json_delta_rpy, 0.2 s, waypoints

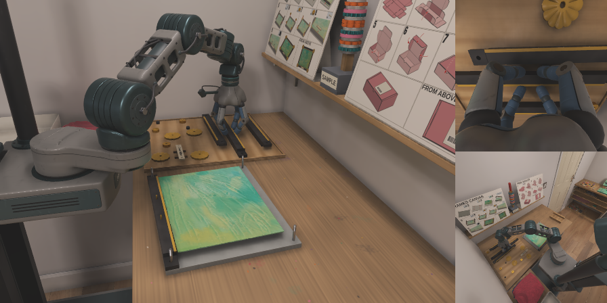R 543 307 36, -1 0 -100, 71 70 0, 38, tips 0 -29 157, 29 0 157, 0 29 157, -29 0 158. Base. Camera 256 -844 520, 21 87 -44, 97 -23 1

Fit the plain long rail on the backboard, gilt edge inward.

{"arm": {"position": {"x": 0.0, "y": 0.1, "z": 8.9}, "grip": 0.09, "thumb": {"thumb_x": 0.0, "thumb_y": 23.0, "thumb_z": -12.0}, "index": {"index_x": -36.0, "index_y": 0.0, "index_z": -21.0}, "middle": {"middle_x": 0.0, "middle_y": -35.0, "middle_z": -21.0}, "ring": {"ring_x": 37.0, "ring_y": 0.0, "ring_z": -22.0}}, "base": {"forward": -0.1, "left": 0.0, "turn_left": 0.0}}
